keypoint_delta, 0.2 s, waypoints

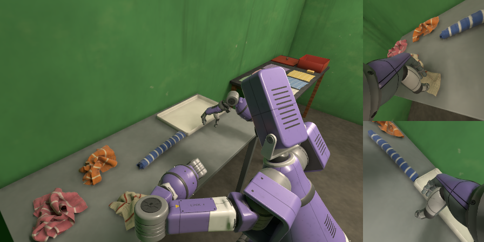R 209 749 1095, 0 100 0, -93 0 36, 54, tips 15 12 124, 21 81 125, 4 81 125, -12 81 122. L -22 813 626, -3 100 1, 98 3 -18, 21, tips 15 -30 124, 21 -66 125, 4 -66 125, -12 -64 122. Base. Camera 1702, 3 56 83, 100 -5 0

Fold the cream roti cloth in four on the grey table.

R500500500t500500500i500500500m500500500 L508507497494499500508500501t500497500i500504500m500504500r500502500 B500500500
